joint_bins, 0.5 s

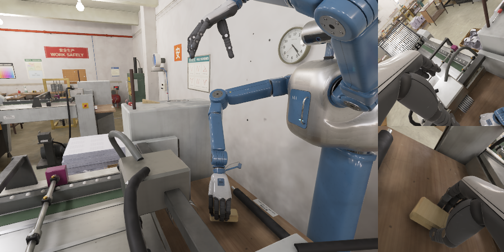R joints 80 13 -125 92 71 -17 7, 574 136 1021, 0 -1 -100, 10 100 -1, 55, tips 21 28 177, 29 104 178, 6 104 178, -18 104 173, -39 102 155. L joints 125 38 -81 104 90 -98 66, 652 122 1787, 0 0 -100, -100 0 0, 136, tips 21 16 175, 30 -148 177, 6 -149 178, -18 -150 173, -40 -147 146. Torso joints 737. Camera 785 1017 1725, -4 -96 -27, -100 4 -1

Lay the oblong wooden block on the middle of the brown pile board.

127 129 129 128 128 127 126 75 128 128 128 128 128 128 128 128 128 128 128 128 128 128 128 128 128 128 128 128 128 128 255 128 128 128 128 128 128 128 128 128 128 128 128 128 128 128 128
